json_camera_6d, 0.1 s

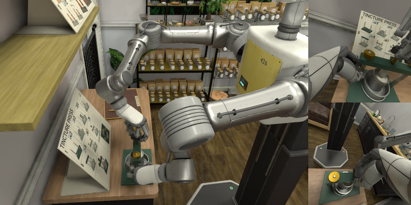R -73 134 959, -3 82 57, 89 29 -37, 38, tips 14 25 134, 26 77 135, 6 81 135, -10 44 67. L -69 270 951, -32 13 94, 92 -20 34, 8, tips 16 -37 133, 27 -61 136, 7 -62 135, -11 -46 60. Base. Camera 1600, 2 -83 -56
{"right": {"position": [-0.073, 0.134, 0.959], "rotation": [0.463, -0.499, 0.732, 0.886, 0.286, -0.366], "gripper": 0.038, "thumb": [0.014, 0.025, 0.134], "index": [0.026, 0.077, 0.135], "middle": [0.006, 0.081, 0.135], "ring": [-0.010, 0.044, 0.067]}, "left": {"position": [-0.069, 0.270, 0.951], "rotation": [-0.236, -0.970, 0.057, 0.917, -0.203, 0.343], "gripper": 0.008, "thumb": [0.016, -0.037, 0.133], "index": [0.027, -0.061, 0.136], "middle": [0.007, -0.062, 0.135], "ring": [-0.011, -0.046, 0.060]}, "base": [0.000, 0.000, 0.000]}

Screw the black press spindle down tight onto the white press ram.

{"right": {"position": [-0.073, 0.133, 0.959], "rotation": [0.825, -0.308, 0.474, 0.565, 0.478, -0.673], "gripper": 0.023, "thumb": [0.015, 0.036, 0.132], "index": [0.025, 0.069, 0.133], "middle": [0.006, 0.073, 0.133], "ring": [-0.010, 0.044, 0.064]}, "left": {"position": [-0.069, 0.270, 0.951], "rotation": [-0.235, -0.970, 0.055, 0.917, -0.202, 0.343], "gripper": 0.000, "thumb": [0.010, -0.049, 0.130], "index": [0.025, -0.053, 0.133], "middle": [0.007, -0.056, 0.133], "ring": [-0.011, -0.046, 0.060]}, "base": [0.000, 0.000, 0.000]}
